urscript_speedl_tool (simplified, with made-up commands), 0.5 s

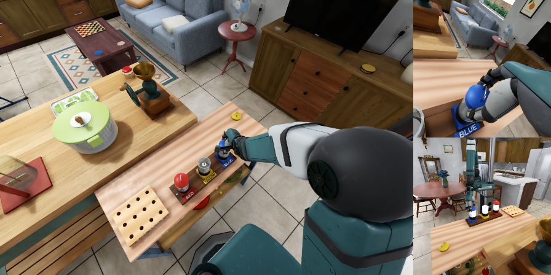R 81 670 393, -25 97 7, 14 -3 99, 50, tips 15 14 125, 24 79 126, 6 79 125. Base. Head 50 57. Camera 805, 0 84 54, 100 0 0

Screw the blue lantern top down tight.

speedl(in_tool([-0.004, 0.000, 0.000, -0.19, 0.49, 0.48]), a=5)
rq_move(103)
set_thumb([-0.002, -0.013, 0.000])
set_index([0.001, 0.008, 0.000])
set_middle([0.000, 0.013, 0.001])
set_base([0.000, 0.000, 0.000])
set_head([0.00, 0.00])
